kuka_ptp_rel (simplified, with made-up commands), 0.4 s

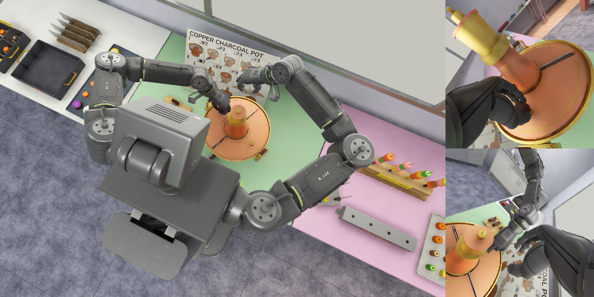R joints 78 37 -80 102 101 -61 -36, 468 -25 377, 3 3 -100, -9 100 3, 30, tips 13 18 105, 20 61 105, 6 60 105, -9 34 55, -18 33 50. L joints 62 42 -93 100 88 -43 -40, 427 65 189, 1 2 -100, 1 100 2, 18, tips 14 -23 104, 20 -53 105, 5 -55 105, -8 -34 50, -18 -33 45. Torso joints 903. Base. Camera 24 -140 1228, 24 12 -96, 43 -90 0

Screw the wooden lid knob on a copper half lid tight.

R: PTP_REL {A1 0.04, A2 0.14, A3 0.03, A4 0.23, A5 0.00, A6 0.00, A7 0.11}
R: GRIP(30.3)
L: PTP_REL {A1 3.86, A2 -12.01, A3 -1.62, A4 -15.83, A5 11.56, A6 -25.09, A7 -40.47}
L: GRIP(3.4)
L: SET_ring({ring_x 0.2, ring_y -0.8, ring_z -1.8})
L: SET_little({little_x -0.3, little_y -1.1, little_z -1.7})
